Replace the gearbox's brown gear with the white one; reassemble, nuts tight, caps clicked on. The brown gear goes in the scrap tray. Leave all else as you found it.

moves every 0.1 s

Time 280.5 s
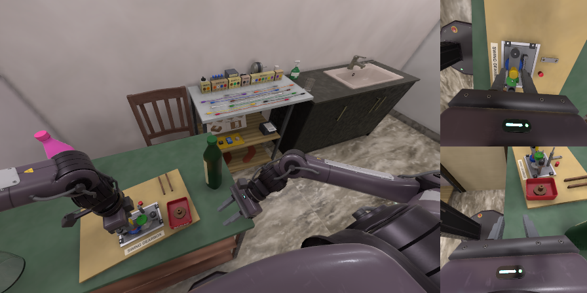C547 R501645303429564471462500592040e612580286 L425646299500600500454500589034e382541250

L499488499
L500483499500498500493
L499483500500494500500
L495489505500481500500e501496500
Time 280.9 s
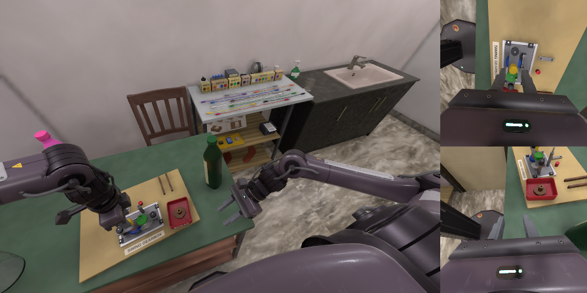C547 R501645303429564471462500592040e612580286 L425640299500600500450500587034e382539248

L489496513500463500500e502500503
L482506522500451500500
L477517530500447500500
L475527532500446500500
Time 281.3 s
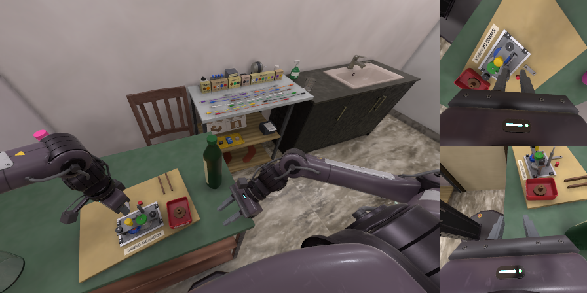C547 R501645303429564471462500592040e612580286 L417642309500600499407500537027e383542252

L477533530501446500500
L482532523501450500500
L488526514501458500500
L494519506501472501500
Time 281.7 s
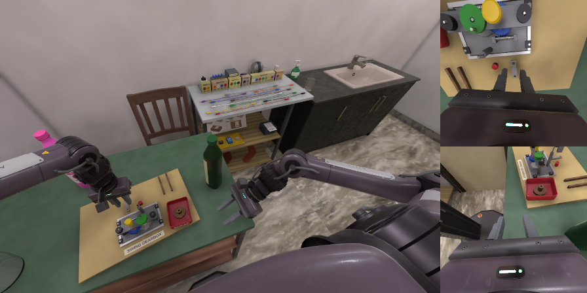C547 R501645303429564471462500592040e613580285 L410655319501600500407500464027e386554257

L498512502501487500500
L500506500
hold
hold
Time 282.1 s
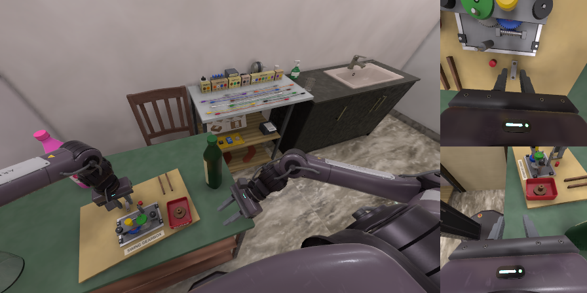C547 R501645303429564471462500592040e612580285 L409659320501600500412501453027e387556258

hold
L499504499500501501500
L499508500
L500509500500501500500
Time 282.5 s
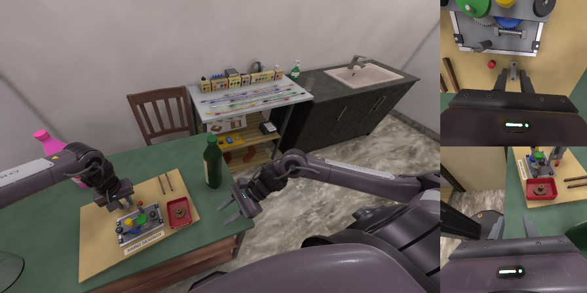C547 R501645303429564471462500592040e612580285 L409661321500600500411500454027e387557258

L500506499500501500480
L500503499500500500500
hold
hold
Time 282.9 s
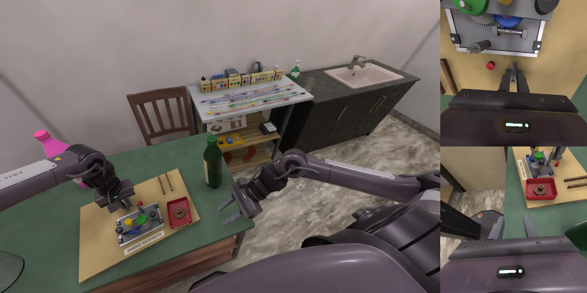C547 R501645303429564471462500592040e612580285 L409663321500600500411500454012e388558259

hold
hold
L501498498
L502491497
L505482496e498489497
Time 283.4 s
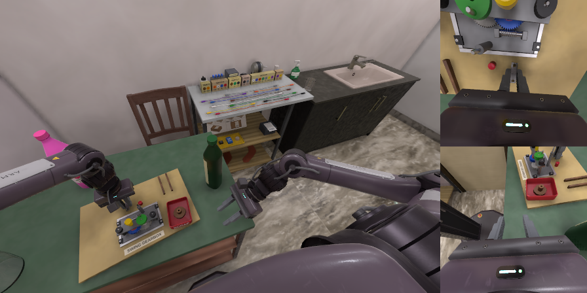C547 R501645303429564471462500592040e613580285 L410660320500600500411500454012e388557258

L515469491e496483496
L526459484e496480494
L535457480e498478496
L538462479e502475500
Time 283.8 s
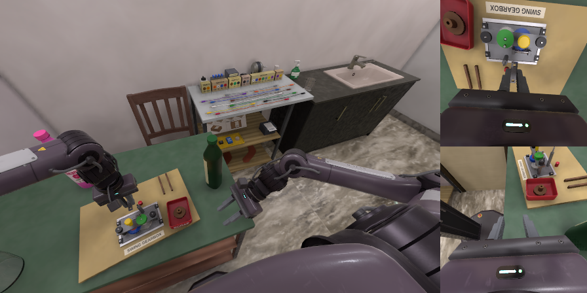C547 R501645303429564471462500592040e613580286 L422643314500600501411500454012e385548256

L529480482e503484502
L518496489
L508507494
L502509498500499499500
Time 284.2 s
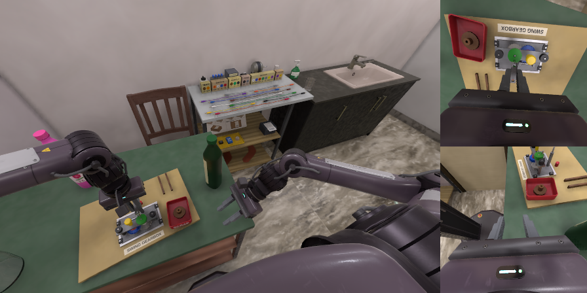C547 R501645303429564471462500592040e612580285 L429642310500600500411500454012e386545256

L499506499
L499503499
hold
hold
hold
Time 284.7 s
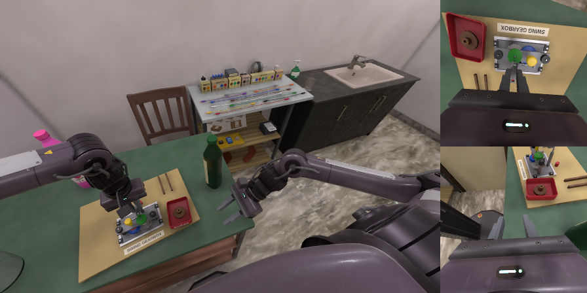C547 R501645303429564471462500592040e612580286 L429644310500600500411500454012e386546256

L500501499
L500502499500499500500
L500503499
L500503499
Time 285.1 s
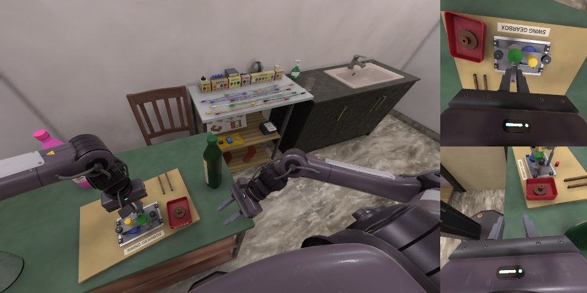C547 R501645303429564471462500592040e612580285 L429645310500600500412500453012e386547257

L500505499
L500507499
hold
L499501498
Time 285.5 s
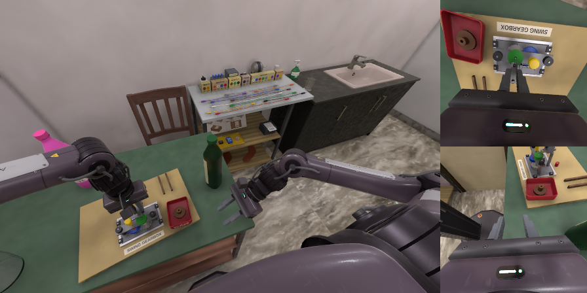C547 R501645303429564471462500592040e612580285 L429647310500600500412500453012e387548257

hold
hold
L500503499
L500506499
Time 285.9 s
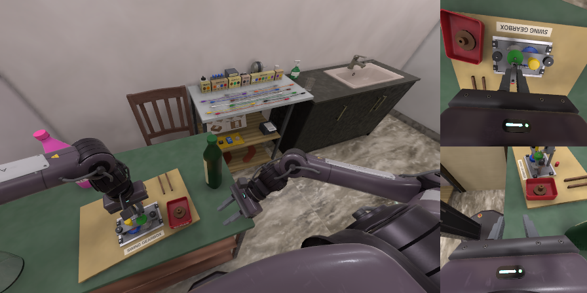C547 R501645303429564471462500592040e612580286 L429648310500600500412500453012e386548257

hold
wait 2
L500500499500500500515
hold
hold
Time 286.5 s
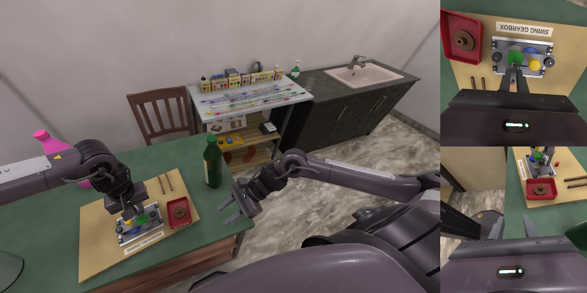C547 R501645303429564471462500592040e612580286 L429649310500600500412500453016e387549258

hold
L499499499
hold
L498499502
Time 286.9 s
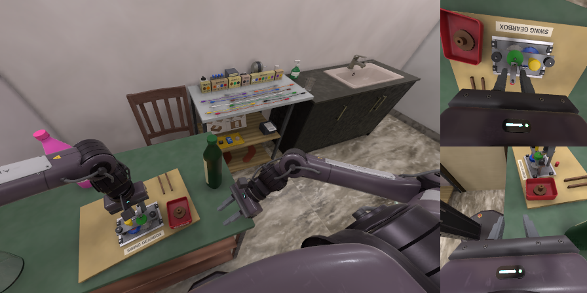C547 R501645303429564471462500592040e612580286 L429649310500600500412500453027e387549257

L495499507
L490502516
L485507525
L485512525
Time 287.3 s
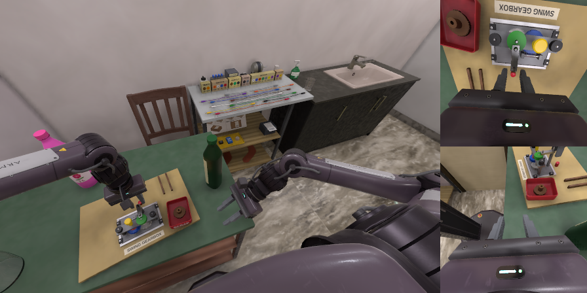C547 R501645303429564471462500592040e612580286 L424651319500600500412500453027e389550260

L488517518
L493517509
L498512502
L500506499
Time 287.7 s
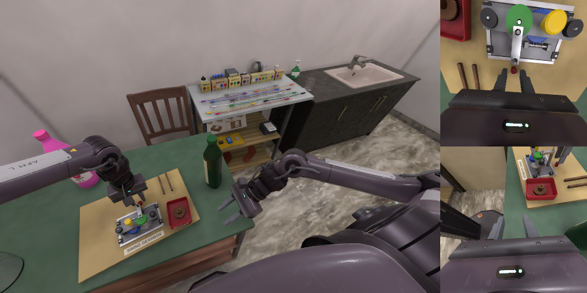C547 R501645303429564471462500592040e613580285 L422658322500600500412500453027e392554264

hold
hold
hold
L499505499
L499510499
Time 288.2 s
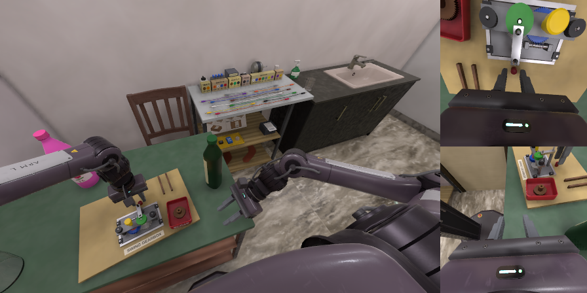C547 R501645303429564471462500592040e612580285 L421659323500600500412500453027e392554264

L499510498
L500507499
L500504499
hold
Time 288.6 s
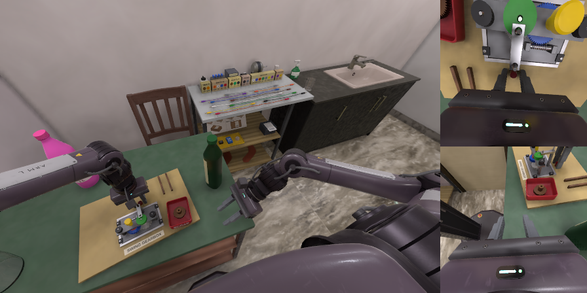C547 R501645303429564471462500592040e612580285 L421662322500600500412500453027e393556264

hold
L500499499501500500480
hold
hold
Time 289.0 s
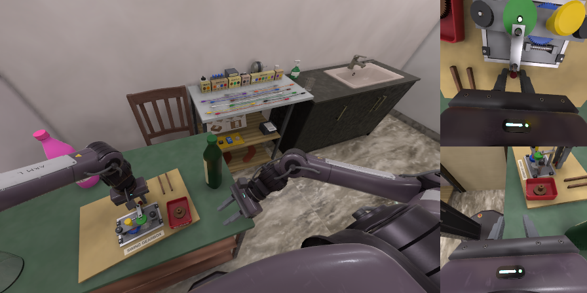C547 R501645303429564471462500592040e612580285 L421662322500600500412500453021e393556264

hold
hold
hold
L499498499
L499491499
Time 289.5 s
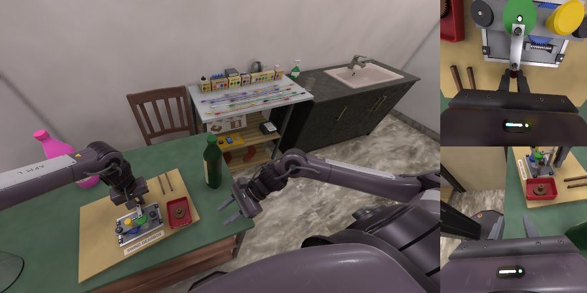C547 R501645303429564471462500592040e612580285 L421662322500600500412500453014e392556264

L500482498e499487501
L502469494e495481496
L505460490
L509462484499501500500
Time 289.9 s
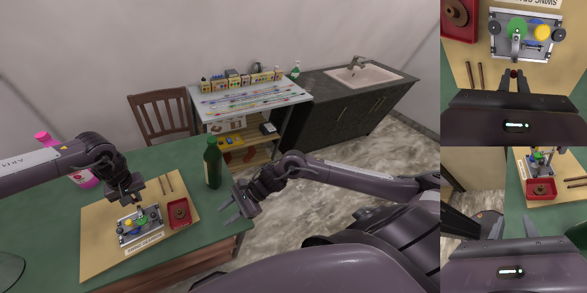C547 R501646303429564471462500592040e612581285 L423649320500600501412500453014e390550261

L511469480
L509482483
L506494488
L503502494
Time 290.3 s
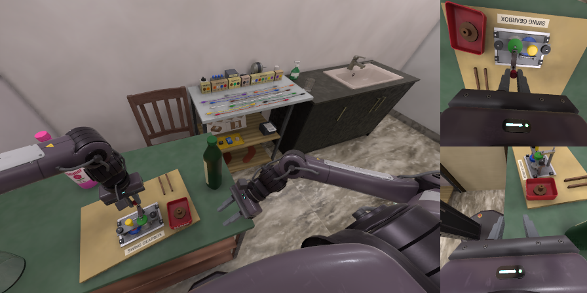C547 R501646303429564471462500592040e612581285 L426643314500600500411500454014e387546258

L501505498
L500505499
L499503499
hold
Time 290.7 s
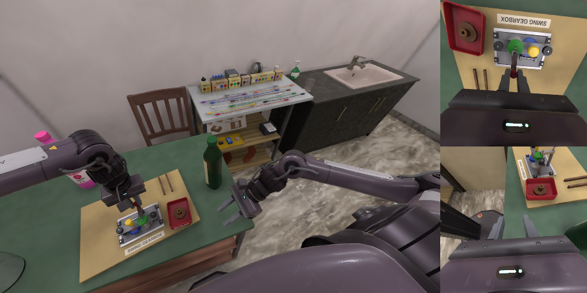C547 R501646303429564471462500592040e612581285 L427645314500600500411500454014e387547258

hold
hold
L500501499
L500502499
L500503498
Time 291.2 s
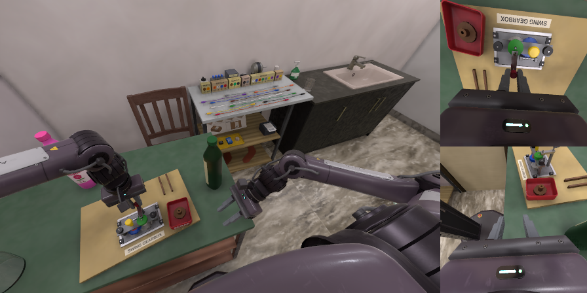C547 R501646303429564471462500592040e612581285 L427645314500600500411500454014e387548258

L500503498
L500503499
L499503499
L499502499
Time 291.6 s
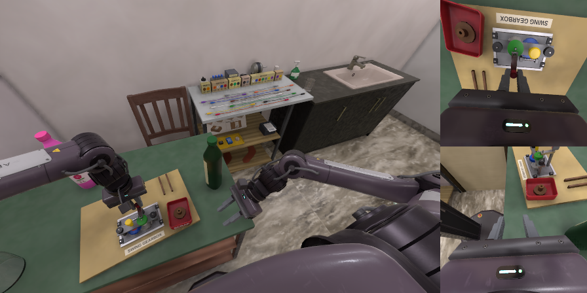C547 R501646303429564471462500592040e612581285 L427647314500600500411500454014e387549258

hold
hold
L500502499
L500504499
L499505499
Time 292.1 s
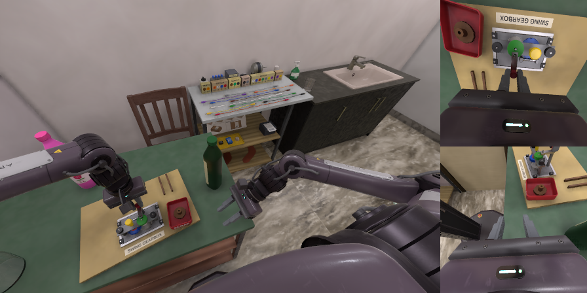C547 R501646303429564471462500592040e612581285 L427648314500600500411500454014e388549259

L499505499
L499508499
L499511499
L499513498
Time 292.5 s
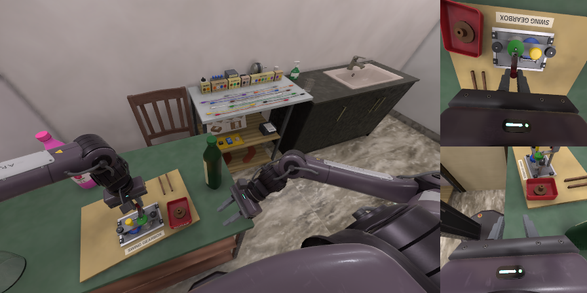C547 R501646303429564471462499592040e611581286 L426649315500600500411500454014e387550260

L499513498
L499512499
L499510499
L499506498
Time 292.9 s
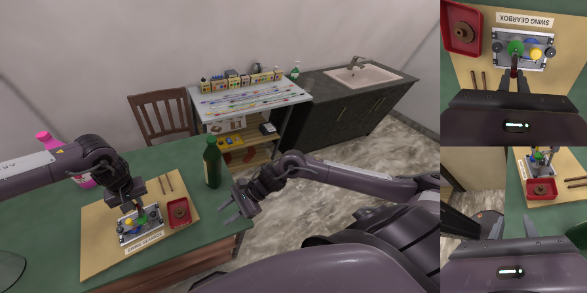C547 R501646304429564471462499592040e611581286 L426649315500600500411500454014e387550260

L499503498
L499502498
hold
hold
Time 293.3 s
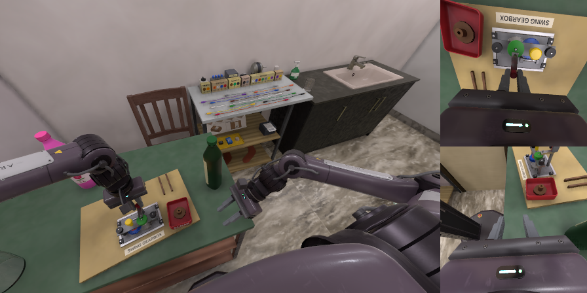C547 R501646303429564471462500592040e612581286 L426648314500600500411500454014e387550259

L499499499
L499497499
hold
hold
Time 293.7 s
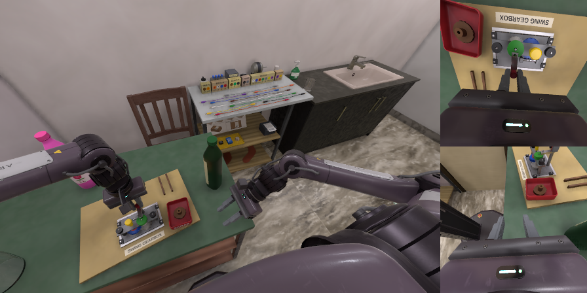C547 R501646303429564471462500592040e612581285 L427648314500600500411500454014e387550258

hold
L500497499500500500514
hold
hold
hold
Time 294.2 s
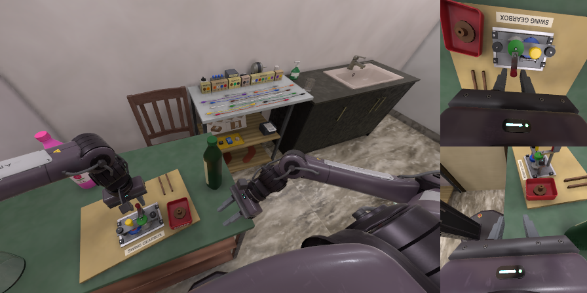C547 R501646303429564471462500592040e612580285 L427648314500600500411500454028e387549258

hold
hold
L500496496500500500522
L501488492
L502476485e494485490
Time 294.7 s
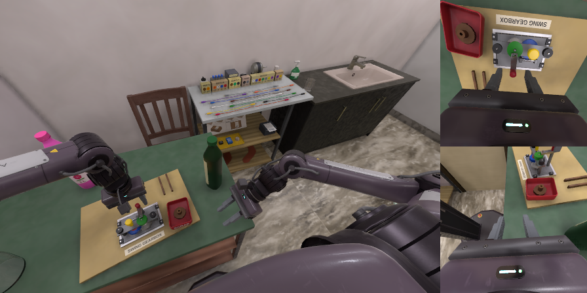C547 R501646303429564471462500592040e612581285 L427645312500600500411500454050e387548257

L504466477e493472485
L504467474e493473483
L504478477e494483486
L502490484e498488492
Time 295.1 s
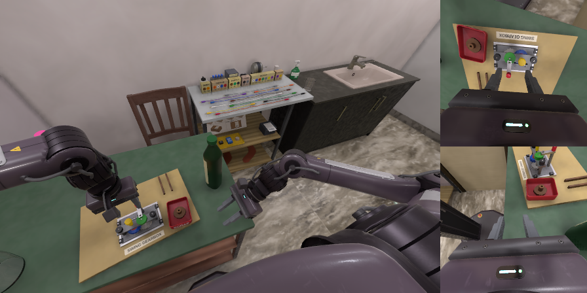C547 R501645303429564471462499592040e612580286 L428632303500600500411500454050e383537251

L500497492e501489497
L501501497
L501504498
L500504499
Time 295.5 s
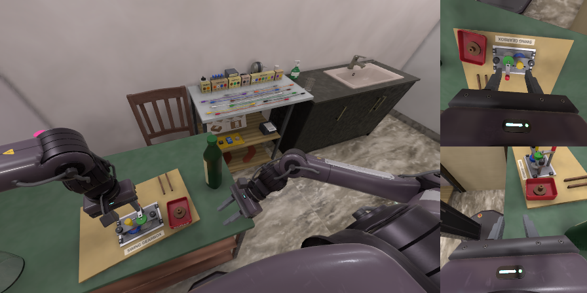C547 R501645303429564471462500592040e612580285 L429632301500600500411500454050e384535250

hold
hold
hold
hold
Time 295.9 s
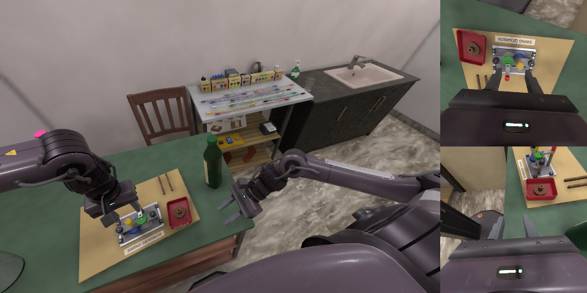C547 R501645303429564471462500592040e612580286 L429632301500600500411500454050e384535250

hold
hold
hold
hold
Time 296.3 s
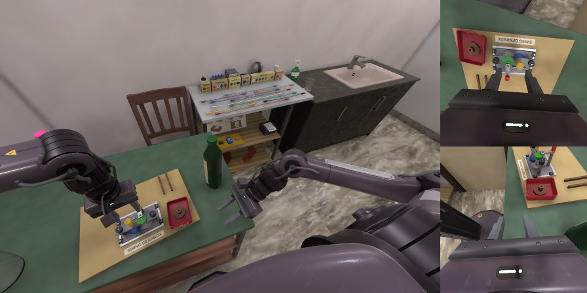C547 R501645303429564471462500592040e612580286 L429632301500600500411500454050e384535250

done
